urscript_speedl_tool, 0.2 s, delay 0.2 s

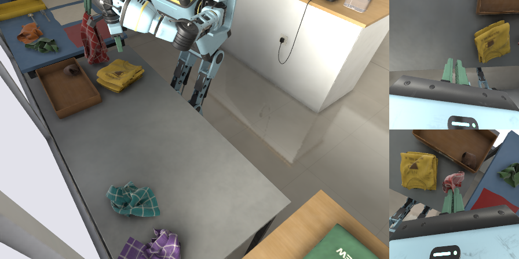R -569 628 1366, -18 94 -30, -97 -11 23, 2. L -320 604 977, 0 100 0, -34 0 94, 8. Base. Camera 954, 0 76 65, 100 0 0

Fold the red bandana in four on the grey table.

speedl(in_tool([0.097, 0.044, -0.091, -0.08, 0.25, -0.49]), a=5) # right
rq_move(248) # right
speedl(in_tool([0.000, 0.000, 0.000, 0.00, 0.00, 0.00]), a=5) # left
rq_move(234) # left
set_base([0.000, 0.000, 0.00])
